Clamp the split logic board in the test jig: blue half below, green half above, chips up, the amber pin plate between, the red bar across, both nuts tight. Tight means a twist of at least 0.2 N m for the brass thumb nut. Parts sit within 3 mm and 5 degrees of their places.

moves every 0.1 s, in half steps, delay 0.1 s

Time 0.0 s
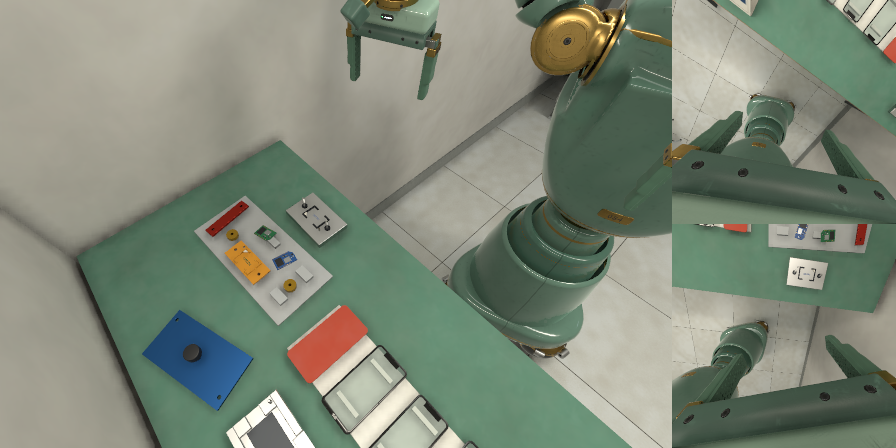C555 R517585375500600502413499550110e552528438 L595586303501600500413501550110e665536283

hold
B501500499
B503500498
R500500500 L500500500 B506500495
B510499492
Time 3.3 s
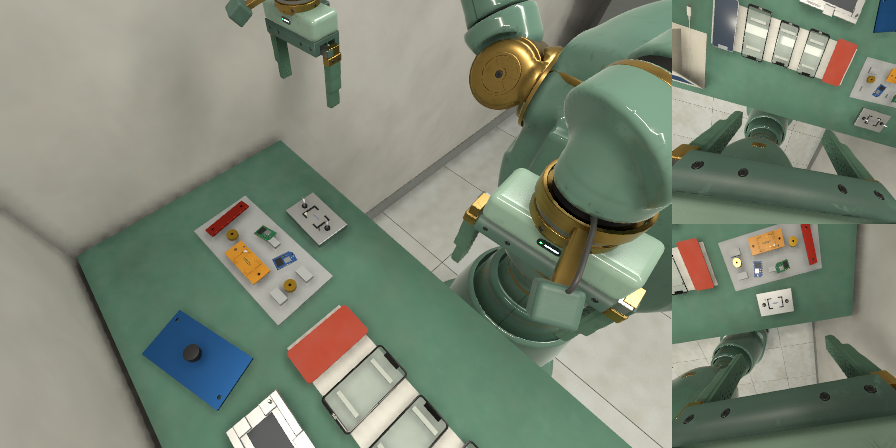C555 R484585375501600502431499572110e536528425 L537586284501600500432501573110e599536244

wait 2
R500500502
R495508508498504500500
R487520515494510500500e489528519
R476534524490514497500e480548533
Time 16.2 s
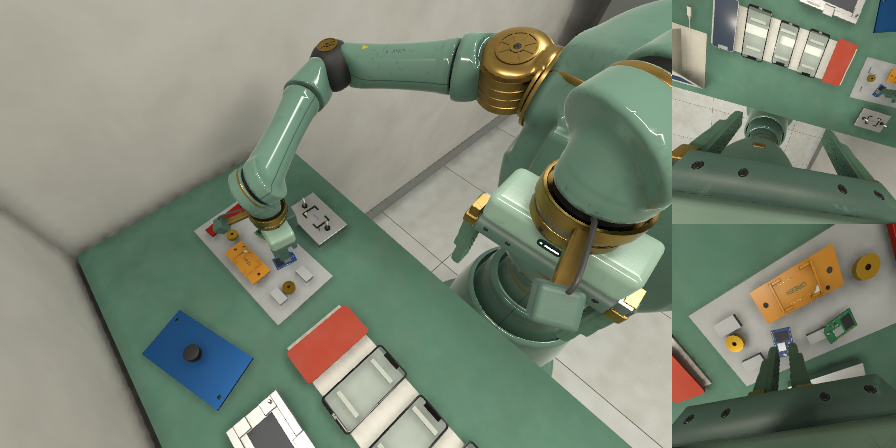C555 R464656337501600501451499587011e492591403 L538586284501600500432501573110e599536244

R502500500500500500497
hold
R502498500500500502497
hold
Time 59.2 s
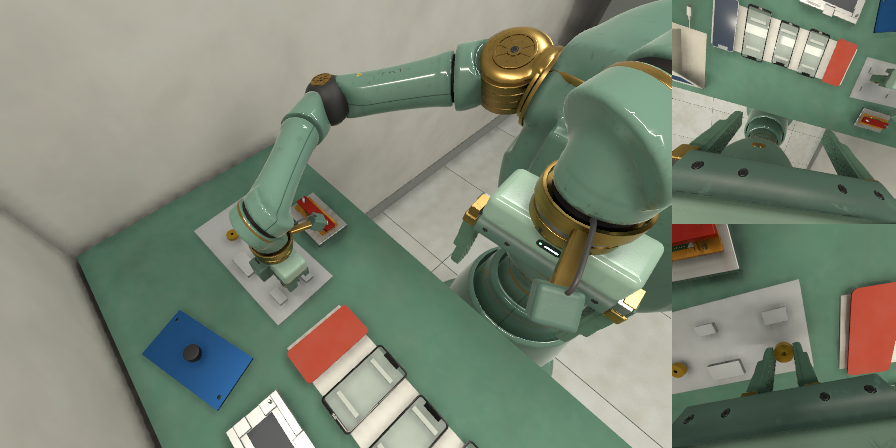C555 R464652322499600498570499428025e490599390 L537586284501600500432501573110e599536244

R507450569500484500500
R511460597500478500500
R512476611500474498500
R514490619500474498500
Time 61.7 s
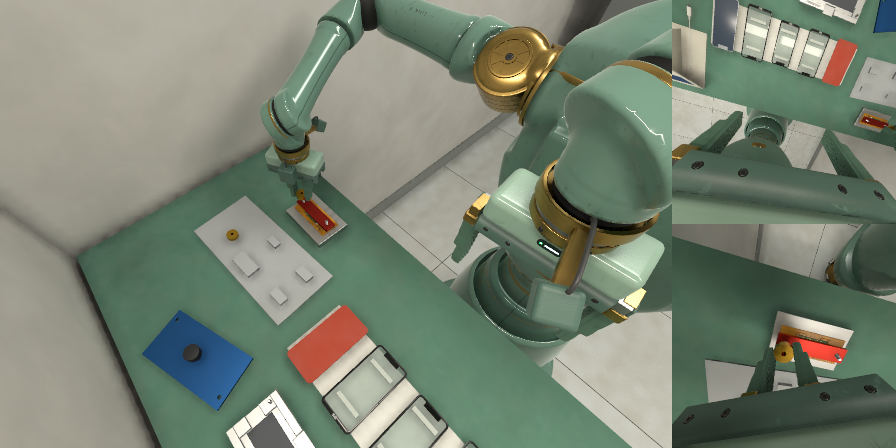C555 R470650372500600498592499462025e510576431 L537586284501600500432501573110e599536244

R504506502
R502506500
R500508500
R502510500
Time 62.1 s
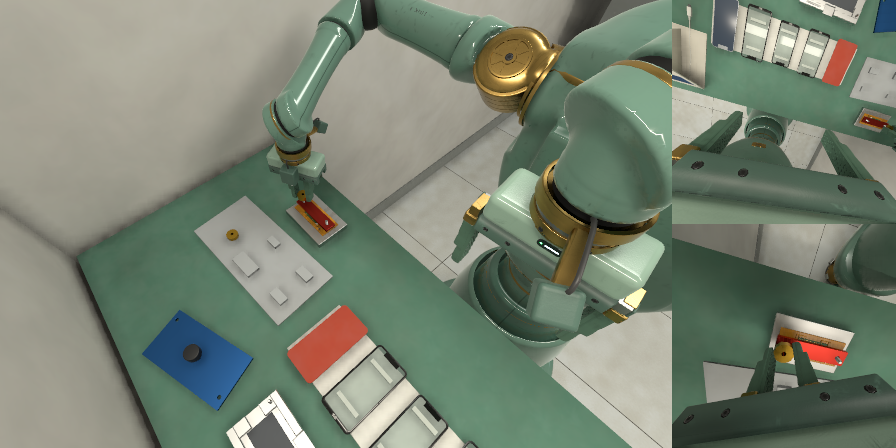C555 R470652372500600498592500462025e510576431 L538586284501600500432501573110e599536244

hold
hold
R502498500
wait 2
R502502500
R502506500500508498500
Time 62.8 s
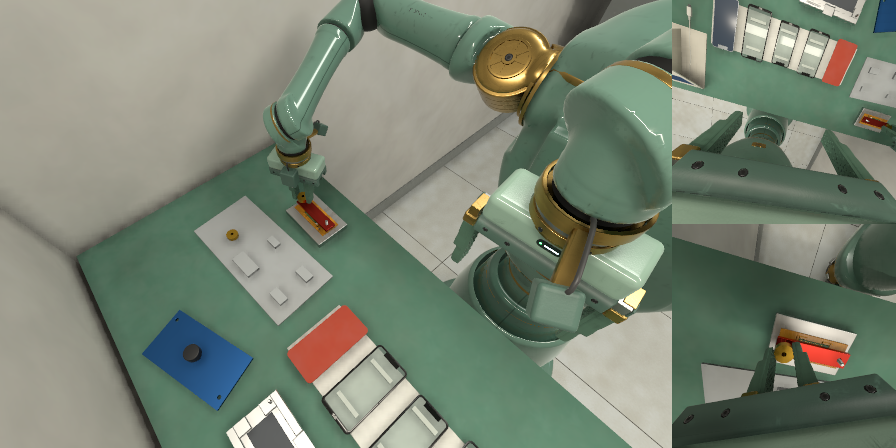C555 R470653372500600498592500462024e510576431 L537586284501600500432501573110e599536244

R502504500500546498500
R504502500500588500500
R504502500500610500500
R504504498500614500500
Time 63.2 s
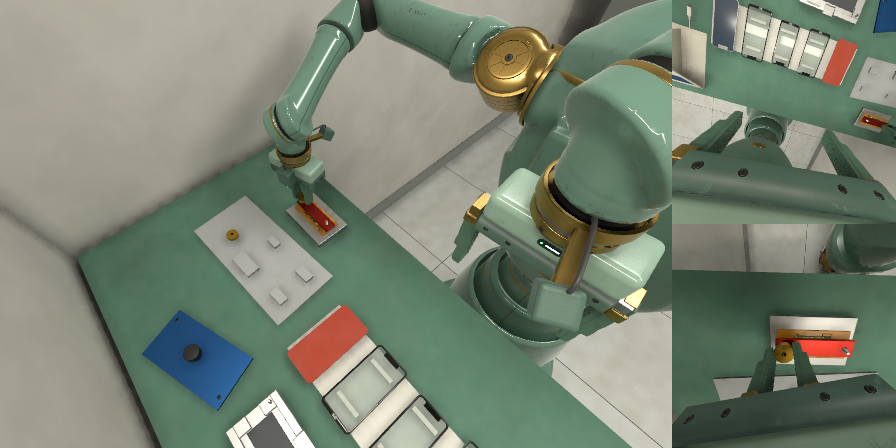C555 R470653373499600498568499426024e510576430 L537586284501600500432501573110e599536244

R504502498500614500500e498508500
R504502498500616500500
R504502498500616500500
R504502498498614500500
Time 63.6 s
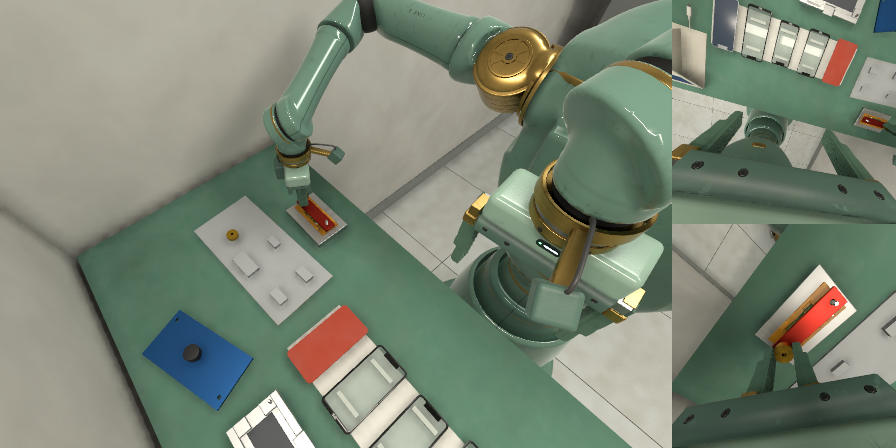C555 R471653374498600500489499401024e510577430 L537586284501600500432501573110e599536244

R502502498498614500500
R502502496498614500500
R502502496498614500500
R502502496498614500500
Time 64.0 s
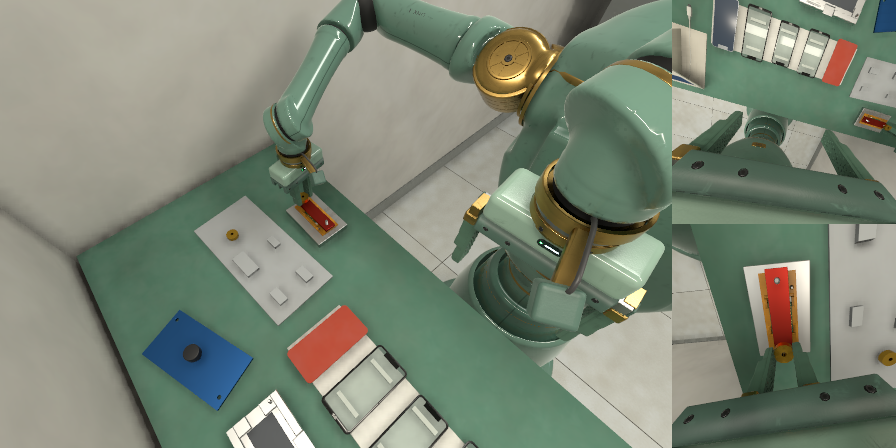C555 R472654375498600501419499442024e510576430 L538586284501600500432501573110e599536244

R502502496498616500500
R500502496498616500500
R500502498498614500500
R500502498498614500500
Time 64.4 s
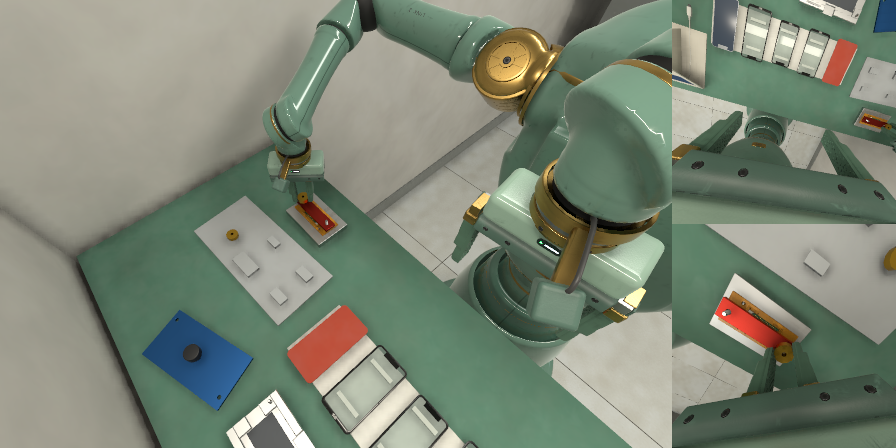C555 R474654374499600503403499523024e509576430 L538586284501600500432501573110e599536244

R500502498498614500500
R500502498500614500500e498508500
R500502498500614500500
R500502498498614502500
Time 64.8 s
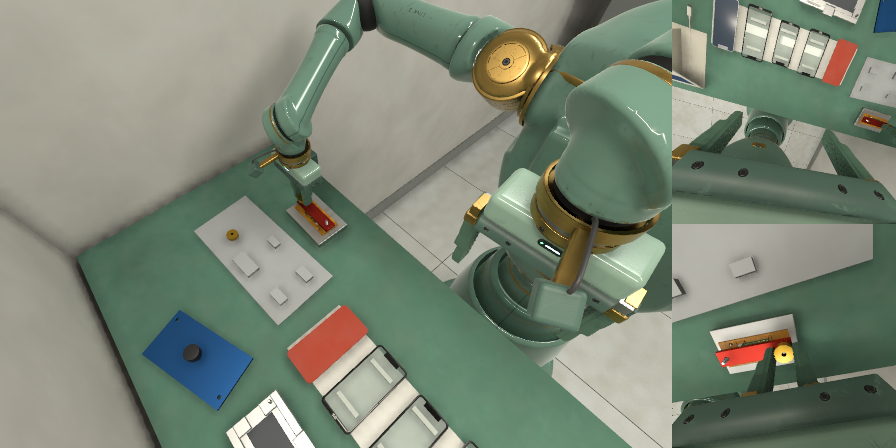C555 R474654372502600502452499588024e509577430 L538586284501600500432501573110e599536244

R500502498500616502500
R500502500500616500500
R500502500500614500500
R500502500500614500500
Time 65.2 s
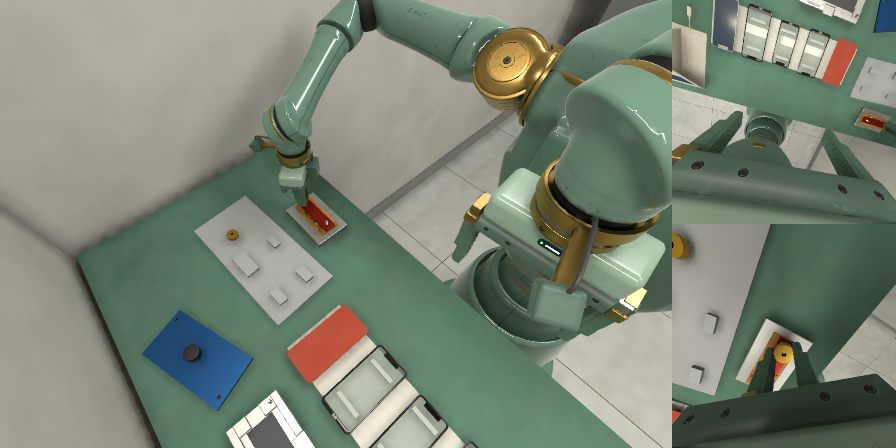C555 R472654371502600500534499594024e509576430 L538586284501600500431501573110e599536244

R500502500500614502500
R502502500500608502500
R502502500500568500500
R502502500500526500500
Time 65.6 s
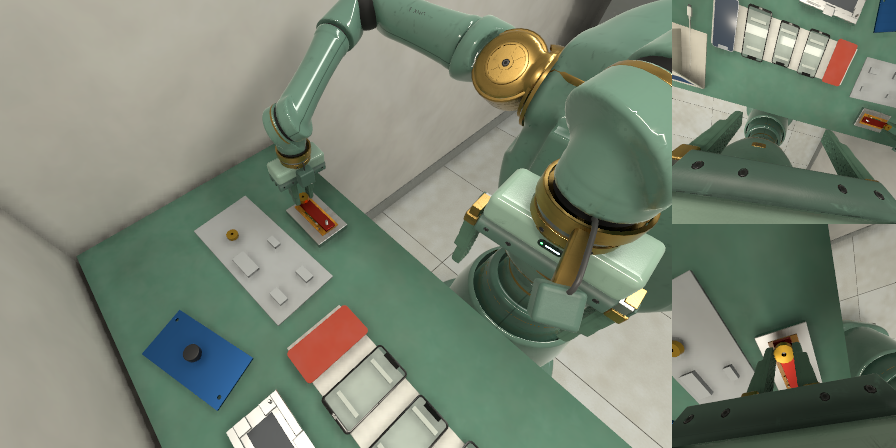C555 R471654371502600499590499543024e509575430 L538586284501600500431501573110e599536244

hold
hold
R502500498500466500515
R502500498500428500508
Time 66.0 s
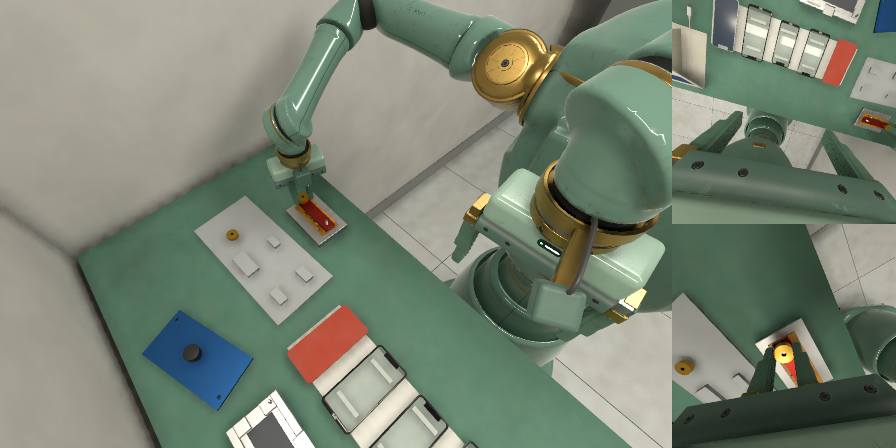C555 R471654371502600499591499541027e509575430 L538586284501600500431501573110e599536244

R500498498500402500500
R500498500500390500500
R500498500500382500500e502508504
R500498500500380500500
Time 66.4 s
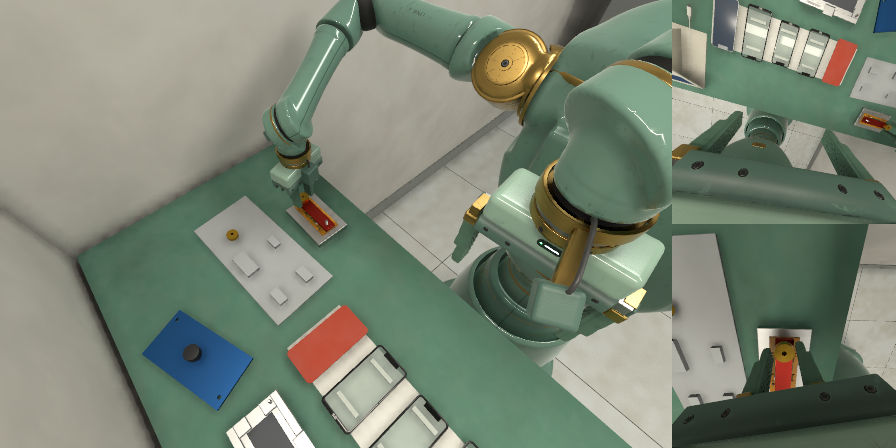C555 R472654371502600501539499592032e510576430 L538586284501600500432501573110e599536244

R500498500500380500500
R502500502500382500500
R502500502500382500500
R502500500500380500500
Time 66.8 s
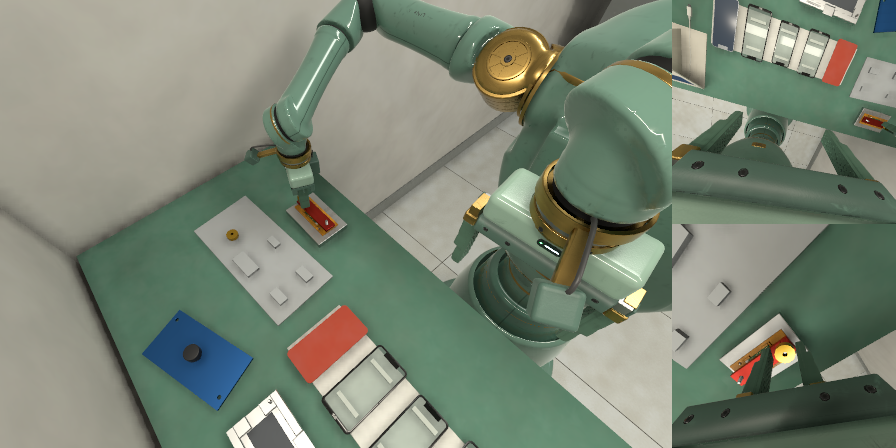C555 R474654372501600502453499588032e510576430 L538586284501600500432501573110e599536244

R500498500500380500500
R500498500500380500500
R500500500500380500500
R502500500500380500500
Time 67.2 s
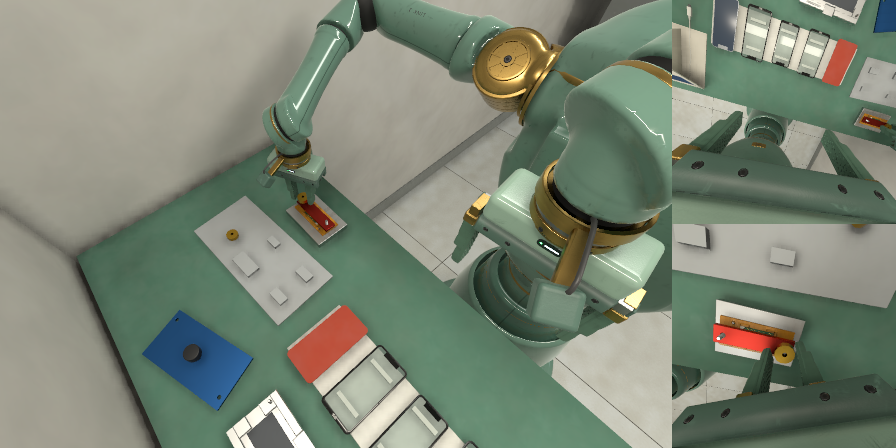C555 R474654373500600502402499518032e510576430 L538586284501600500432501573110e599536244

R502498500500380500500
R500498500500382502500
R500500500500382502500
R502500500500380500500
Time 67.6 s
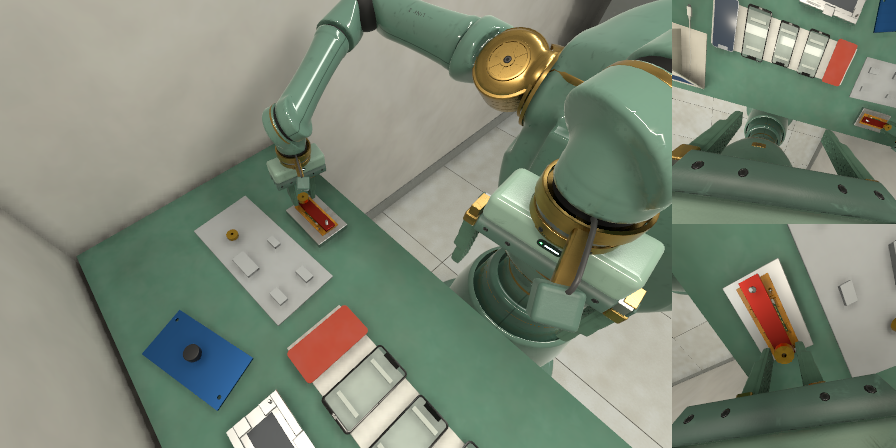C555 R472654374498600501424499435032e510576430 L538586284501600500432501573110e599536244

R502498500500380500500
R500498500500380500500
R500498502500380502500e500508502
R500500500500380502500
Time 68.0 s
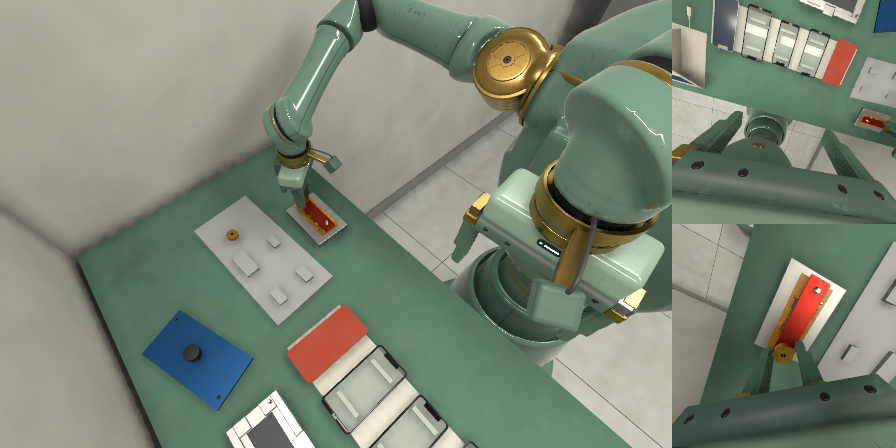C555 R471654374499600499503499400032e510577430 L538586284501600500431501573110e599536244

R500498500500382500500
R502500500500384500500
R502500500500400500500
R502500500500424500483
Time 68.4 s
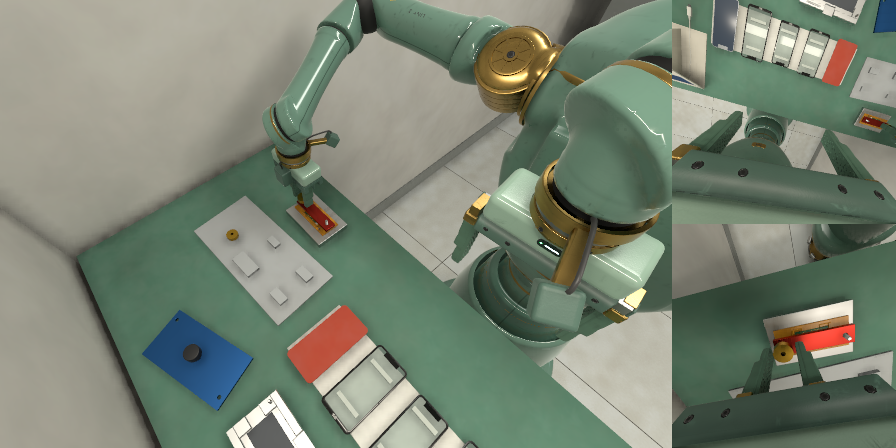C555 R470654372499600498578499438032e510577430 L537586284501600500432501573110e599536244

R500498500500472500500
R502498498500522500500
R502498498500570500500
R502498498500602500500
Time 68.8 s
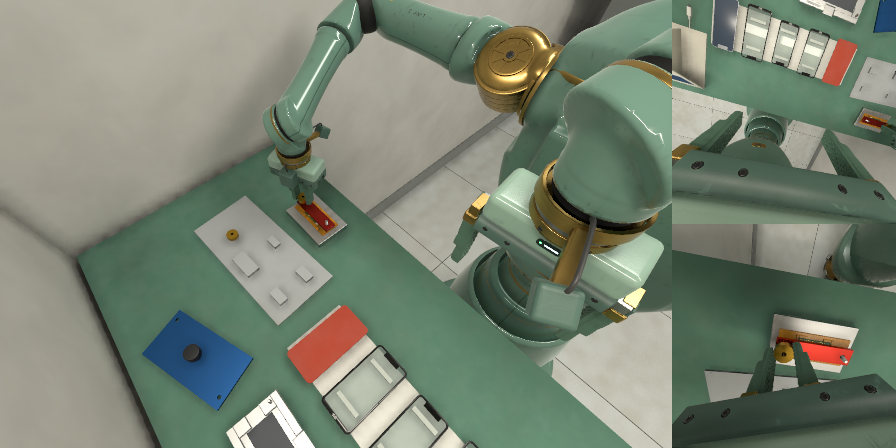C555 R470654373499600498583499445025e510577430 L537586284501600500432501573110e599536244

R502498498500618500500
R502498498498622500500
R502498498498622500500
R502498498500620500500
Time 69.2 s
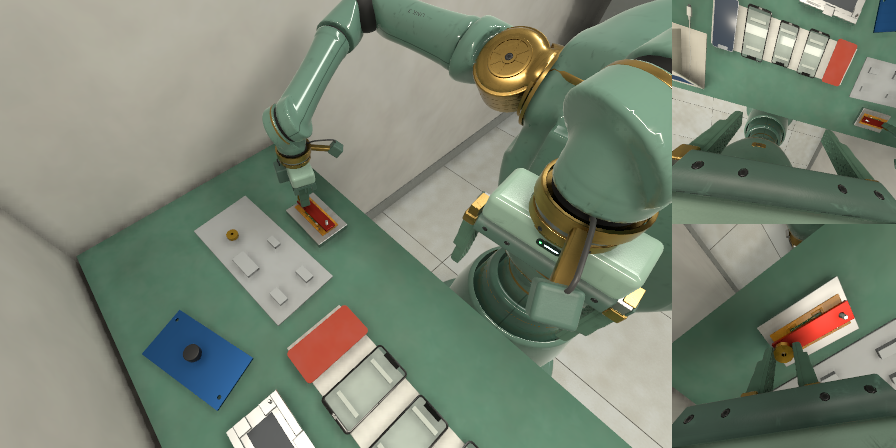C555 R470654374498600499512499401025e510576430 L537586284501600500432501573110e599536244

R502498498500620500500
R502498498500622500500
R502498498500622500500
R502498498498620500500e502506504
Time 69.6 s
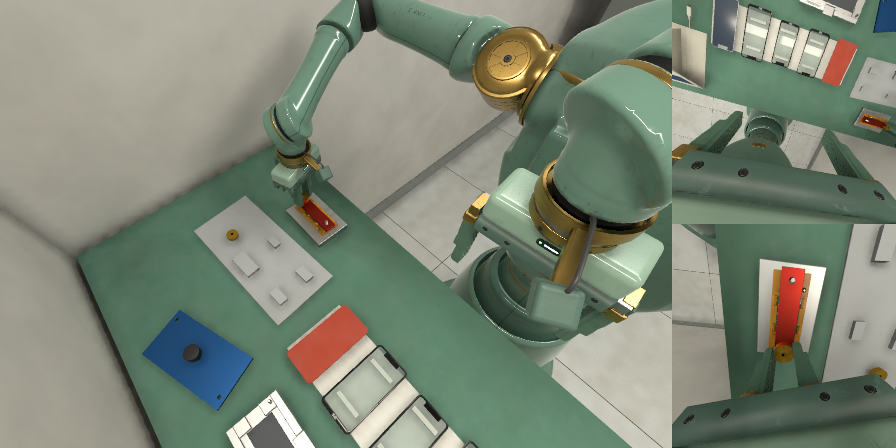C555 R472654375498600501430499428025e510576430 L537586284501600500432501573110e599536244

R502498498498620500500
R500498498500622500500
R500498498500622500500
R500498498500622500500
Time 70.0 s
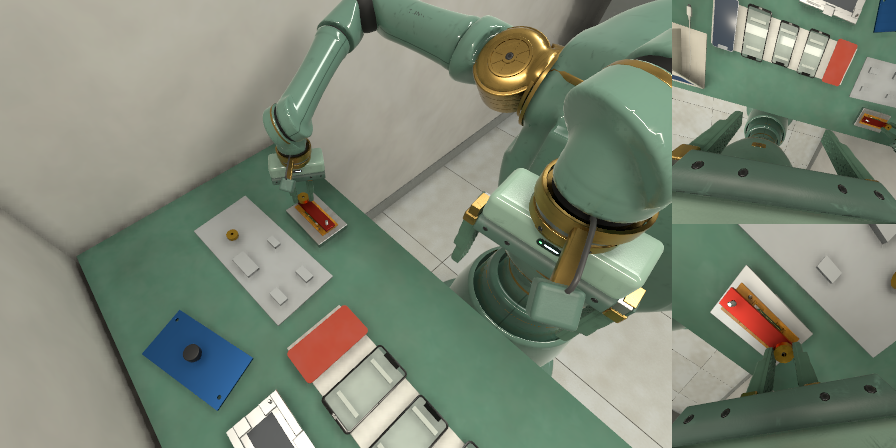C555 R473654374499600502400499509025e510577430 L538586284501600500432501573110e599536244

R500498498500620500500
R500498498500620502500
R500498498500622502500
R500498498498622500500
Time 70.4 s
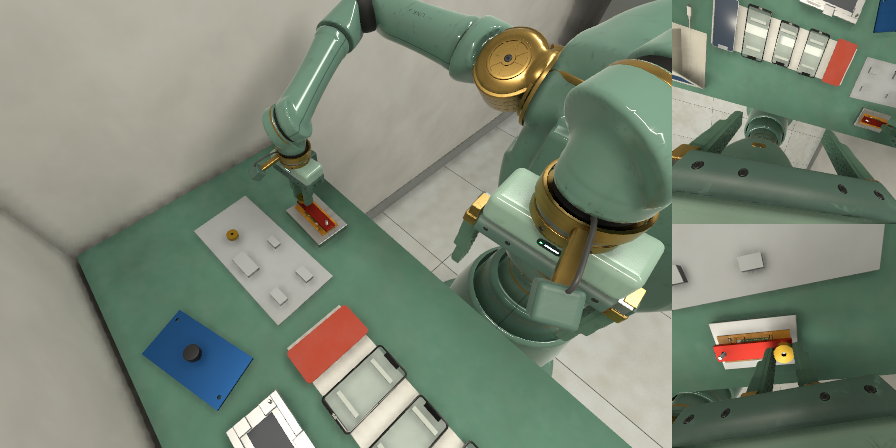C555 R474654372501600502444499583025e510576430 L538586284501600500432501573110e599536244

R500498498498620500500
R500498498500620500500
R500498498500620502500
R500498498500620502500
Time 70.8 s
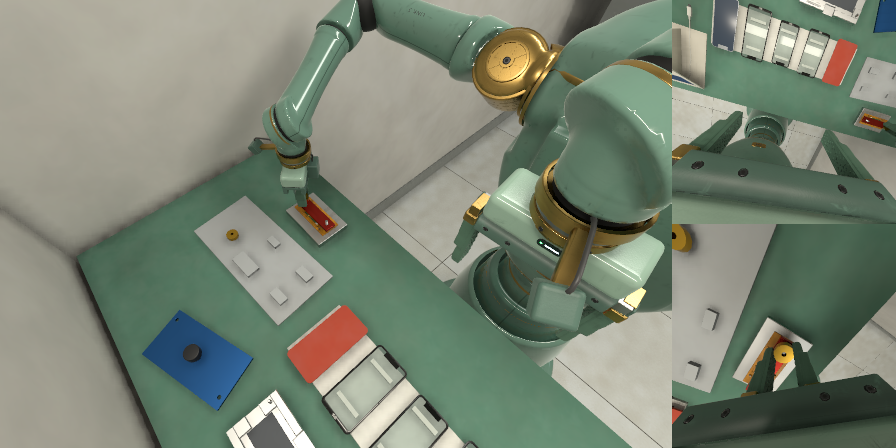C555 R472654371502600501530499595025e509576430 L538586284501600500432501573110e599536244

R500498498498620500500
R500498498498610500500
R500498498500570500500
hold
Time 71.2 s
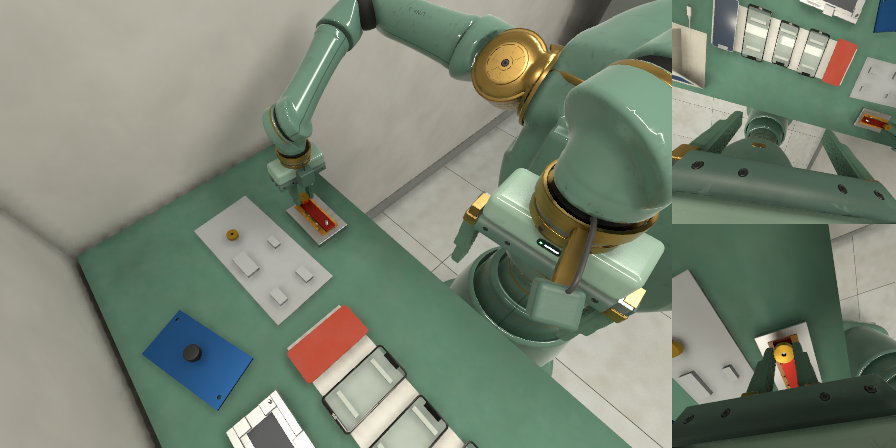C555 R471654371502600499590499543025e509575430 L538586284501600500432501573110e599536244

R500498500500504502500
hold
hold
R500498500500466500514
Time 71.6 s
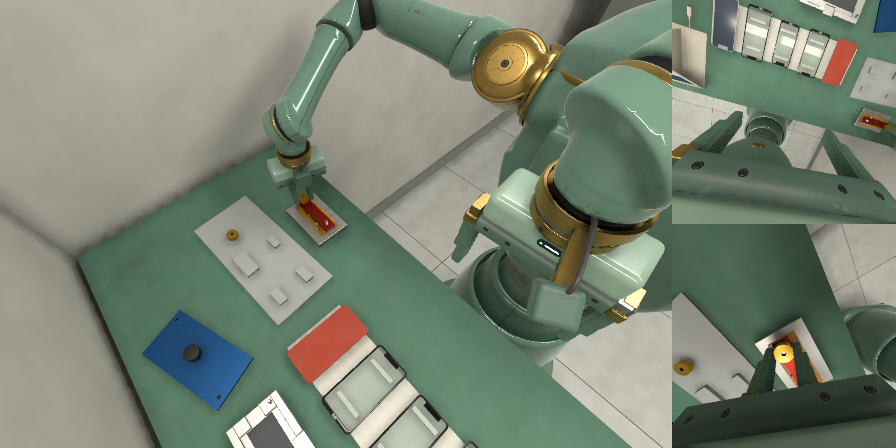C555 R471654371502600499592499538024e509575430 L538586284501600500431501573110e599536244

R500498500500428500508
R502500500500402502500e502504502
R502500500500388502500
R500498500500382500500
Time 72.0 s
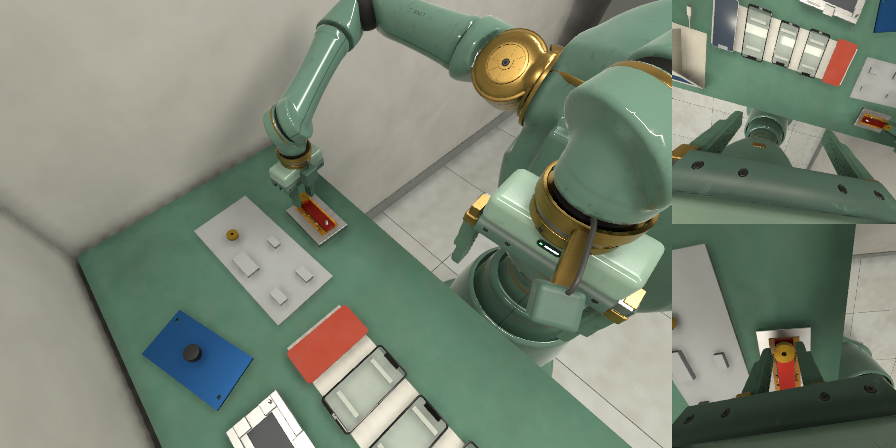C555 R472654370501600500549499587032e510576430 L538586284501600500432501573110e599536244

R500498500500380498500
R502500500500380500500
R502500500500382500500
R502500500500382500500
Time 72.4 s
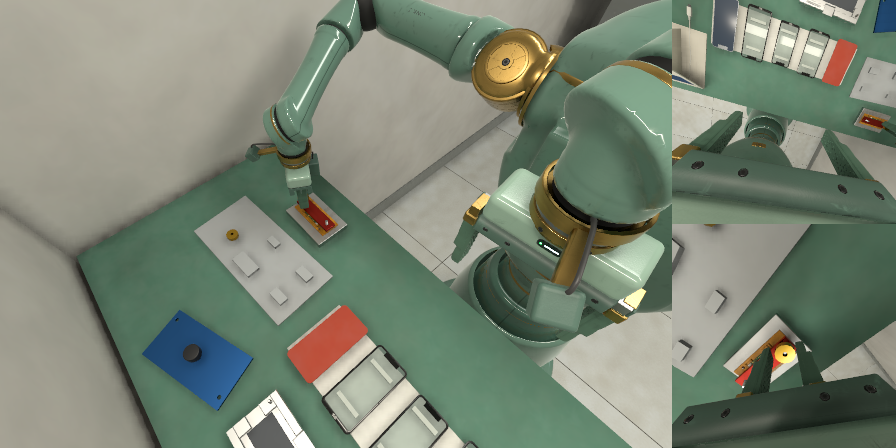C555 R474654371501600501463499593032e510576430 L538586284501600500432501573110e599536244

R500498500500380500500
R500498502500380500500
R500498502500380500500
R502500500500380500500e500508502
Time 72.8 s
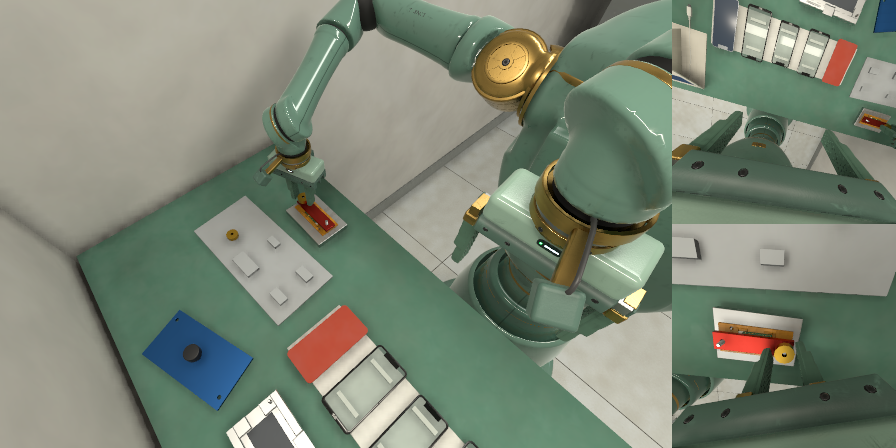C555 R474654373500600502404499529032e510576430 L538586284501600500432501573110e599536244

R502500500500380502500
R500498500500380502500
R502500502502382500500
R500500500500382500500
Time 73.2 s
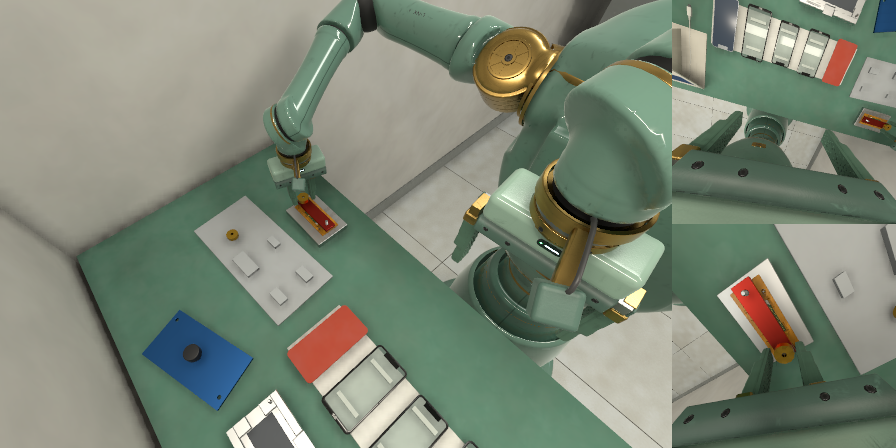C555 R473654374498600501417499444032e510577430 L538586284501600500432501573110e599536244

R500500500500380500500
R500498500500380500500
R502498500500380500500
R502498500500380500500
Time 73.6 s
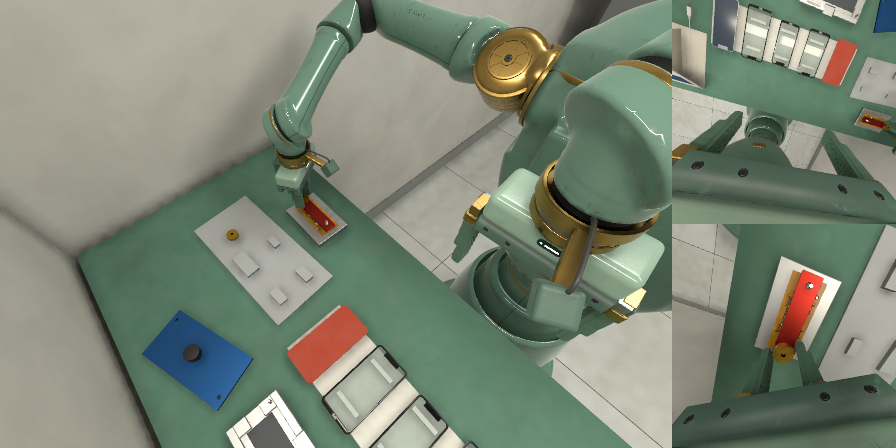C555 R471654374498600499492499400032e509577430 L538586284501600500432501573110e599536244

R500498500500380502500
R500500500500382500500
R500500500500384500500
R502498500498400500500
